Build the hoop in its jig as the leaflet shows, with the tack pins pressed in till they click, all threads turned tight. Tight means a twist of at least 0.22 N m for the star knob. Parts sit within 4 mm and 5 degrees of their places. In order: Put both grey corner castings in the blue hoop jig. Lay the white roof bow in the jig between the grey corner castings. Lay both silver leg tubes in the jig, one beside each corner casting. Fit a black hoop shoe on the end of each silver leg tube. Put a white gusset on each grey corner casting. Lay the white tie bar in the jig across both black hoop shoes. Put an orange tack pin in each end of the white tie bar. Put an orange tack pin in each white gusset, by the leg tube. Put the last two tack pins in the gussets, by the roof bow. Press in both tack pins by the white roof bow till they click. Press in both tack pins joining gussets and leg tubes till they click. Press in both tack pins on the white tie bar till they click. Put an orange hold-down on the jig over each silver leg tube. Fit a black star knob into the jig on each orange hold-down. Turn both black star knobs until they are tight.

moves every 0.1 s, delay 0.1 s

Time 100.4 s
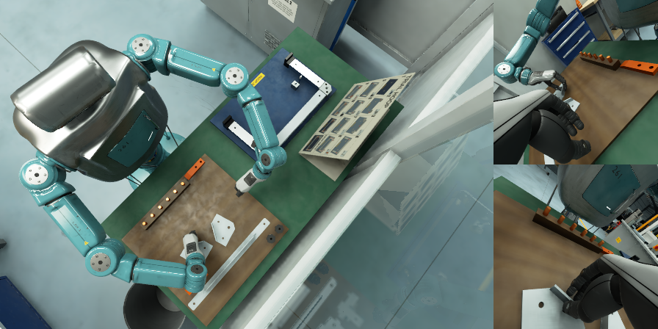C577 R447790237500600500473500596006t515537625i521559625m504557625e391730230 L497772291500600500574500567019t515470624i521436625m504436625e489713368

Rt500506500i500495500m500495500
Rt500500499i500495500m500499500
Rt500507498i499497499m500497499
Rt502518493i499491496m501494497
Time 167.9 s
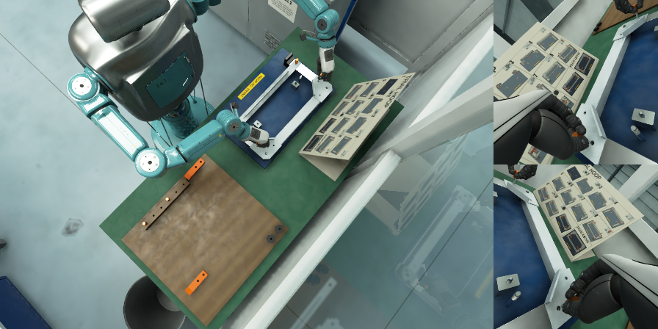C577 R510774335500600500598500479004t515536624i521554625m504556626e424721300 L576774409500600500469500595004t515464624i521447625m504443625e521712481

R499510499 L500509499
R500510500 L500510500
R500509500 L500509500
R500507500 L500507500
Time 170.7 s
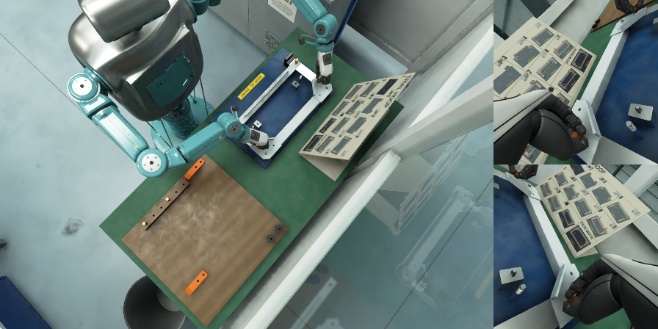C577 R510779335500600500598500479004t515536624i521554625m504556625e424724301 L576780408500600500469500595004t515464624i521447625m504443625e521714480

Rt500503499i500498499m500498499 Lt500497499m500502499
Rt500499500i500501500m500501500 Lt500501500i500500499m500499500
Li500499500
Rt500498500i500502500m500502500 Lt500502500i500498500m500498500
Rt500498500i500502500m500502500 Lt500502500i500497500m500498500
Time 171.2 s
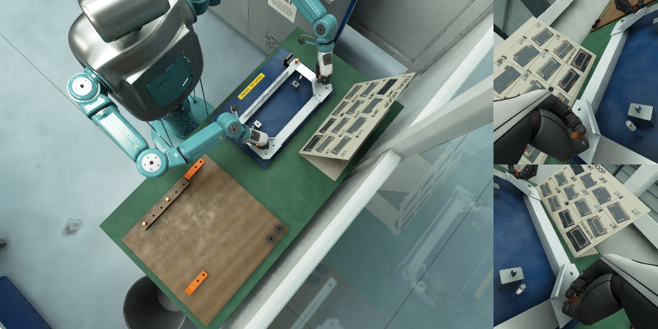C577 R510779335500600500598500479007t515535624i521555625m504558626e424724301 L576780408500600500469500595006t515465624i521446624m504442625e521714480

Rt500497500i500504500m500504500 Lt500503500i500496500m500496500
Rt500493500i500510500m500508500 Lt500506500i500490500m500494500
Rt500495500m500506500 L500500500i500491501
hold
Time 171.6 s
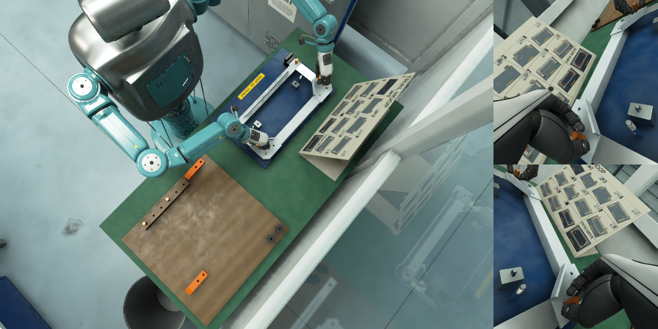C577 R510779335500600500598500479018t515530624i521562625m504564625e424724301 L576780408500600500469500595017t515470624i521439624m504437625e521714480

Lt500501501m500498501
R500497500 L500496500
R500492500 L500491500t500501500i500499500
R502484499t500499500i500501500m501501500e502488498 L499483499i500498500m500499500
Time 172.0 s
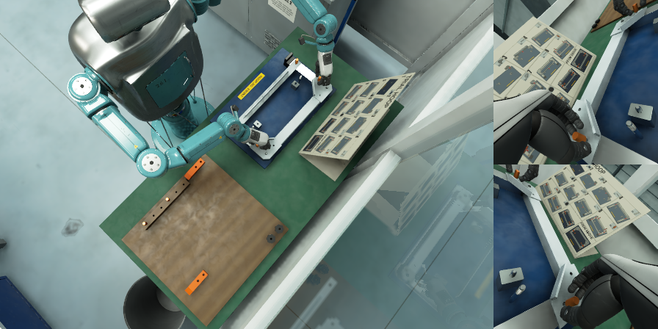C577 R510779335500600500598500479023t515528624i521566625m504566626e424724301 L576779408500600500469500595022t515472625i521435625m504434625e521714480

R504478498e503484499 L496477497500501500500
R510481496500499500500 L490478489500503500500
R520489492500497500500 L482487480500505501500
R528496488500496500500 L473496471500508501500
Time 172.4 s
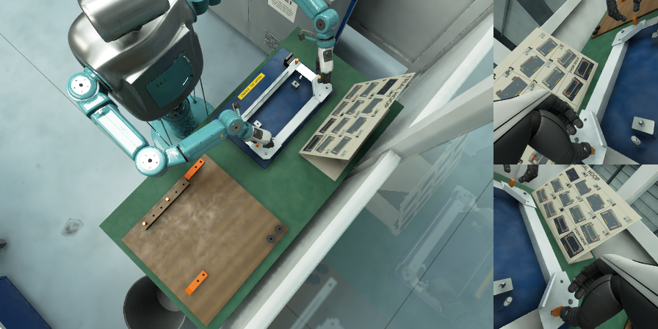C577 R513771334500600500598500481024t515527624i521567625m504566626e425719301 L573771405500600500472500596025t515473624i521433625m504433625e521712481

R533498486500496500500 L467500465500509500500
R528499488500497500500 L464500462500510500500e507498486
R518500492500498499500 L463500461500510500500
R509500496 L463499461499510500500
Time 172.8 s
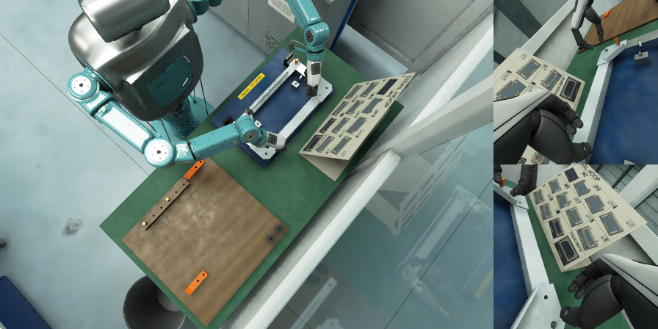C577 R526770329499600500599501486024t515527624i521567625m504566626e432718309 L557770388500600500487500599025t515473624i521433625m504433625e524712475

L463500461499510501500
L464500461500510501500
L463500461500510500500
L465500463500510500500e507500471
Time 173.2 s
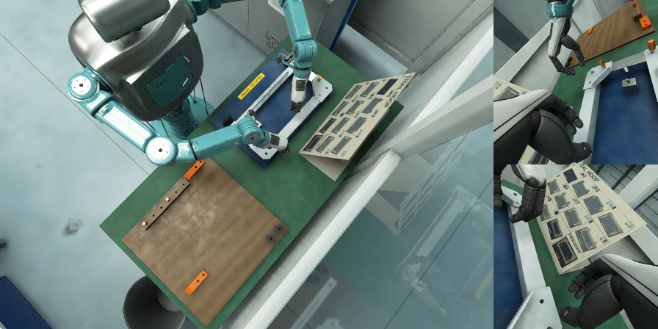C577 R526770328500600500599500486024t515527624i521567625m504566626e433719309 L544770373500600500500500600025t515473624i521433625m504433625e527713467

R500500500 L468500467500509500500e506499471
L475500474500507500500e504500477
L483500483499505500500
L491500491
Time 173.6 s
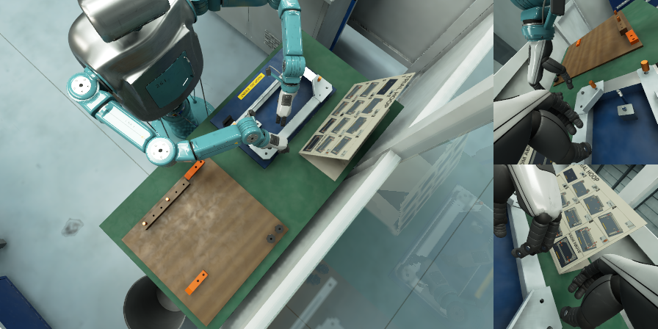C577 R526770328500600500599500486024t515527624i521567625m504566626e433719309 L531770360500600500512500599025t515473624i521433625m504433625e529713456

hold
hold
hold
B499497496
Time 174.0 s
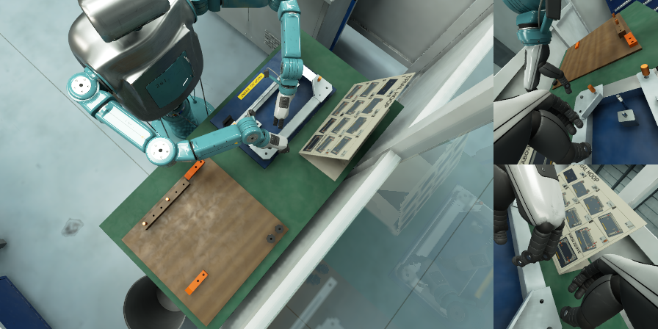C577 R526770328500600500599500486024t515527624i521567625m504566626e433719309 L530770359500600500513500599025t515473624i521433625m504433625e530713454

B497490486
B494482473
B491473460
B489466449
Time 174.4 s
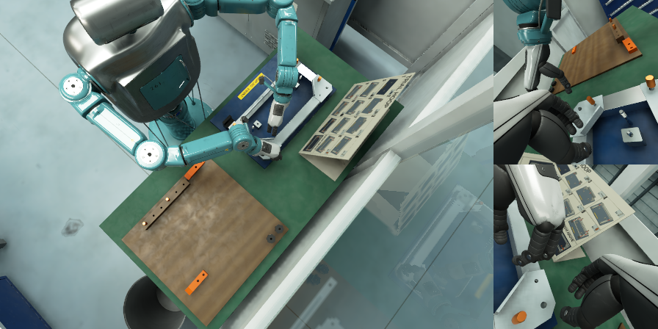C577 R516770318500600500598500480024t515527624i521567625m504566626e424719306 L522770349500600499519501598025t515473624i521433625m504433625e527713446

B487460441
B485456434
B483453429
L499499500 B482452427
